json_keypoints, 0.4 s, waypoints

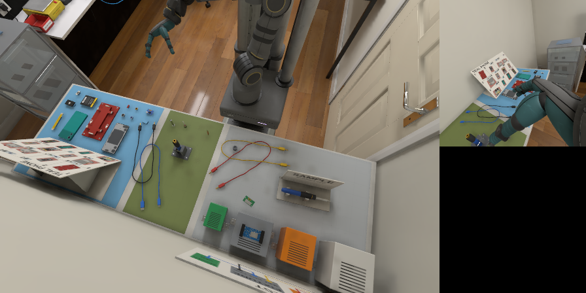R 177 -305 344, 79 27 -54, 22 -96 -17, 81, tips 13 -10 103, 18 89 104, 3 90 105. Base. Camera 668 126 900, -34 -18 -92, -31 95 -7
{"arm": {"points": [82.0, -337.7, 408.8, 166.4, -256.7, 351.9, 188.2, -353.5, 335.3], "thumb": [12.6, -10.3, 103.3], "index": [17.8, 89.0, 104.3], "middle": [3.4, 89.6, 105.3]}, "base": [0.0, 0.0, 0.000]}

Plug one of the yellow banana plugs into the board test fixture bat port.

{"arm": {"points": [81.6, -338.0, 408.7, 166.9, -260.8, 351.2, 186.9, -349.9, 335.8], "index": [13.8, 89.0, 104.3], "middle": [3.4, 52.5, 93.3]}}
